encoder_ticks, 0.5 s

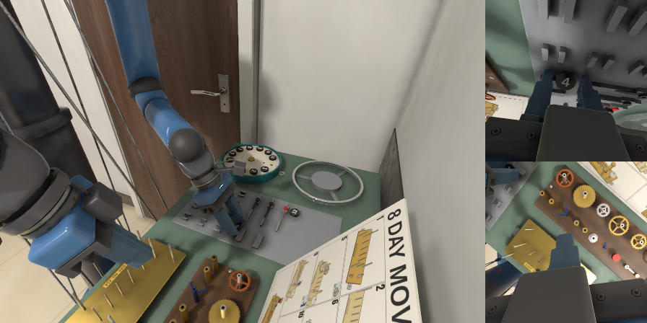R joints 21 -20 140 25 -105 -53, 346 -219 189, 34 31 -89, 67 -74 0, 0. L joints -41 -12 101 -17 -63 -144, 404 10 22, 50 -9 -86, 16 99 -1, 34. Torso joints 792. Base. Camera 544 -371 477, -25 79 -56, 96 29 -2
2283,1817,3641,2330,853,1443,0,1578,1916,3199,1854,1326,411,34,792,0,0,2048

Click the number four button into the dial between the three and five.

2283,1817,3640,2330,853,1443,0,1577,1917,3199,1853,1324,411,0,792,0,0,2048
